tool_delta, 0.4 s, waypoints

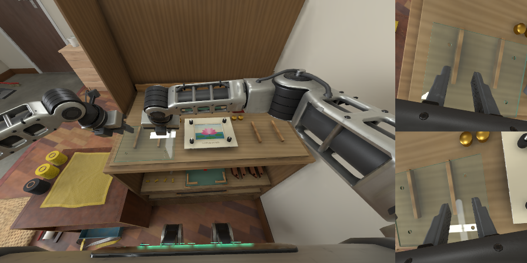R -131 388 325, -19 91 36, 98 16 11, 32. L -274 388 320, 15 91 39, 99 -16 1, 32. Base. Camera 1274, 0 78 63, 100 0 0

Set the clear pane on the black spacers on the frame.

R501492502501502507500 L497492498500501494500 B500500500
